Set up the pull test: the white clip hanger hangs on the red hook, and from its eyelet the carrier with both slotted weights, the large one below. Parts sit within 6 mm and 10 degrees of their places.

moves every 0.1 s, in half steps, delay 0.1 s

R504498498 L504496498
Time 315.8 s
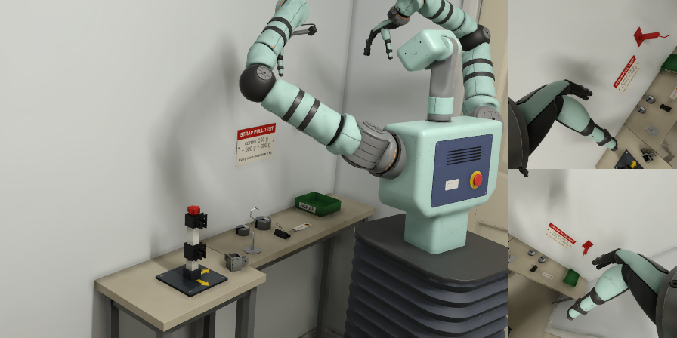C517 R595543704500600500445500583081t513490603i518589604m503590605e670527714 L513557684500600500556500417081t513510603i518411604m503411605e503555607

B499503503
B497512512
L500498496 B494523523
B491533533
B488543542
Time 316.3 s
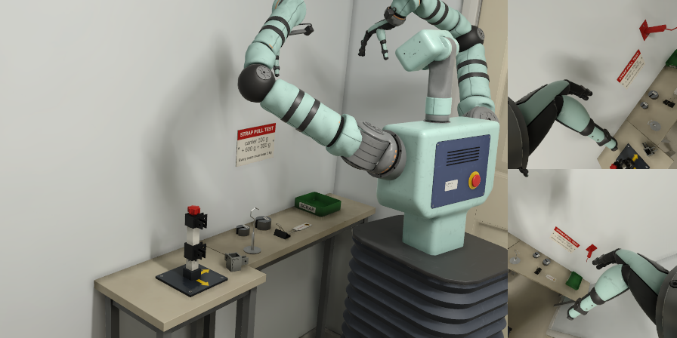C517 R585543697500600499439501579081t513490603i518589604m503590605e658527709 L505557671500600499561500421081t513510603i518411604m503411605e499555591

B485551550
B483556556
B482560560
B482561562
B482560561
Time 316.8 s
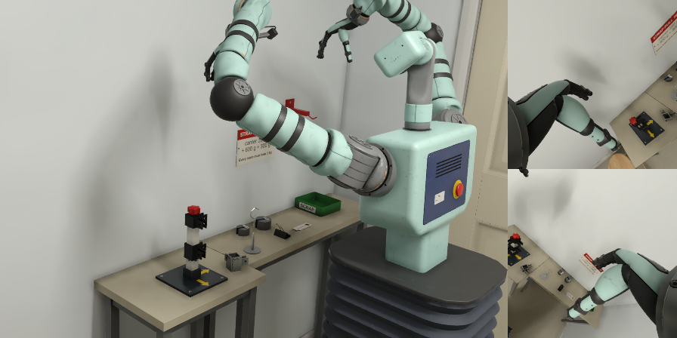C517 R550543657500600500424501564081t513490603i518589604m503590605e620527688 L477557615500600500577500436081t513510603i518411604m503411605e489555539

B482557557
B484551552
B487544545
B490536536
B493526526
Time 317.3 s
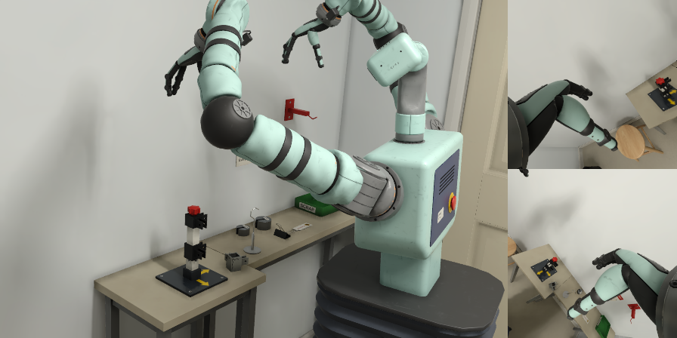C517 R528542618500600500413500549081t513490603i518589604m503590605e592528664 L465557564500600501587500451081t513510603i518411604m503411605e491554493

B496515515
hold
hold
hold
hold
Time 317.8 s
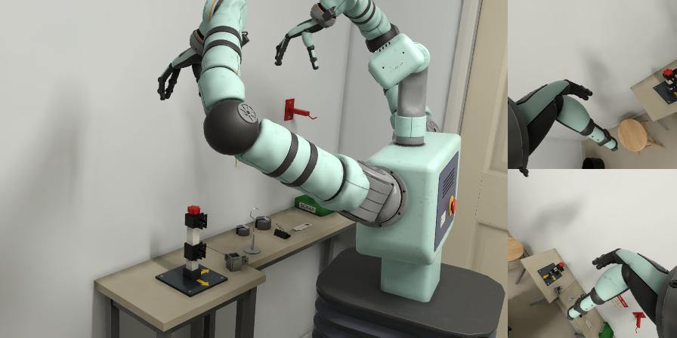C517 R526543616500600499412501547081t513490603i518589604m503590605e588528660 L464557559500600500588500453081t513510603i518411604m503411605e492555486

hold
R501500493502502499500
R503508505504504498500t500502501i500498501m500497500
R505524522507508496500t500508501i500492501m500492500
R507542539512514494500t500511501i500489501m500488500
